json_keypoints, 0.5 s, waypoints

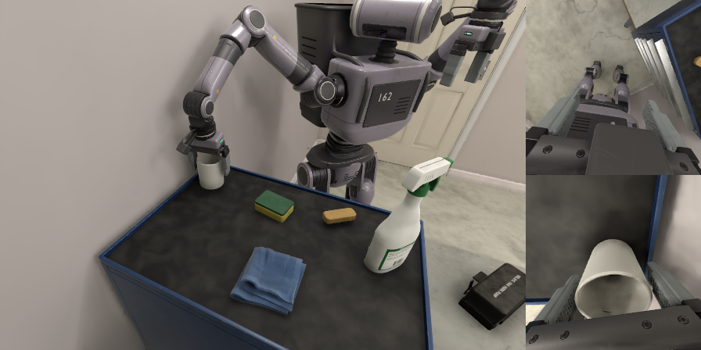R 92 -649 1020, -10 10 -99, -65 -76 -1, 94. L 340 -24 1295, 0 0 -100, 0 -100 0, 94. Camera 758 -800 1467, -73 36 -58, 42 91 3
{"right": {"points": [104.1, -660.7, 1138.9, 128.5, -605.9, 1020.5, 55.1, -692.5, 1019.7]}, "left": {"points": [340.5, -24.0, 1414.7, 340.4, -81.0, 1294.7, 340.5, 33.0, 1294.7]}}

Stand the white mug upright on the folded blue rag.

{"right": {"points": [104.7, -660.4, 1138.2, 118.0, -618.6, 1019.7, 66.7, -679.3, 1019.2]}, "left": {"points": [340.6, -24.0, 1414.7, 340.5, -81.0, 1294.7, 340.5, 33.0, 1294.7]}}
